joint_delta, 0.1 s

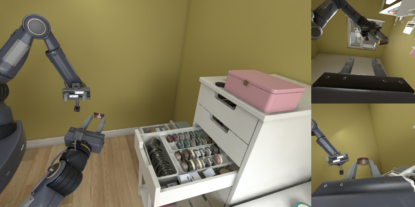R joints 69 110 95 114 124 -31 -48, 487 -67 1048, 39 90 20, 92 -36 -16, 37. L joints -8 41 -25 115 85 101 -154, 411 48 1090, 4 -98 21, 100 3 -5, 54. Torso joints 530. Camera 507 -631 1393, 30 84 -45, 95 -31 7

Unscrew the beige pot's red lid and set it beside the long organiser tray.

R519557508504607429358463 L530539569481502484479500
